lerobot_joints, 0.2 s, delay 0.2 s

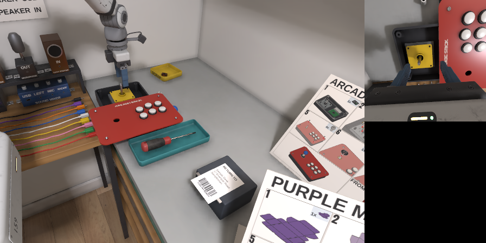R joints -44 49 86 0 45 -136, 509 427 120, 1 1 -100, 0 -100 -1, 69. Torso joints 570. Base. Camera 319 -346 554, 40 66 -63, 88 -48 6
{"j1.pos": -43.5, "j2.pos": 48.7, "j3.pos": 85.6, "j4.pos": 0.1, "j5.pos": 45.0, "j6.pos": -136.5, "grip.pos": 63, "t1.pos": 570.1, "forward.pos": 0.0, "left.pos": 0.0, "turn_left.pos": 0.0}

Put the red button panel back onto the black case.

{"j1.pos": -36.1, "j2.pos": 44.1, "j3.pos": 96.1, "j4.pos": 0.2, "j5.pos": 39.3, "j6.pos": -143.9, "grip.pos": 78, "t1.pos": 570.2, "forward.pos": -0.2, "left.pos": 0.0, "turn_left.pos": 0.0}
